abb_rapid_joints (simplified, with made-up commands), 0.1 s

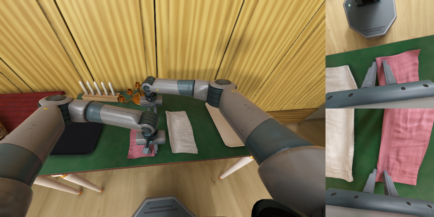R joints 77 9 -93 74 -102 82 -112, 656 14 14, 0 0 -100, 3 100 0, 23. L joints 74 20 -100 123 69 -86 103, 413 22 14, 0 0 -100, 4 100 0, 22. Torso joints 676. Base. Camera 136 -7 641, 68 -6 -73, -9 -100 0
T_ROB_R: MoveAbsJ [76.6,9.2,-92.9,73.9,-101.7,81.5,-112.4], v10, fine, tool0;
T_ROB_R: g_MoveTo 22.7;
T_ROB_L: MoveAbsJ [74.1,19.6,-100.1,122.6,68.8,-85.6,102.8], v10, fine, tool0;
T_ROB_L: g_MoveTo 22.3;
Set_torso [676.1];
Set_base [0.0,0.0,0.0];

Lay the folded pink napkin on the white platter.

T_ROB_R: MoveAbsJ [76.5,8.1,-92.8,72.8,-101.7,81.5,-111.8], v50, fine, tool0;
T_ROB_R: g_MoveTo 12.7;
T_ROB_L: MoveAbsJ [74.0,20.8,-100.2,123.2,68.5,-85.4,102.4], v50, fine, tool0;
T_ROB_L: g_MoveTo 12.3;
Set_base [0.0,0.1,0.0];
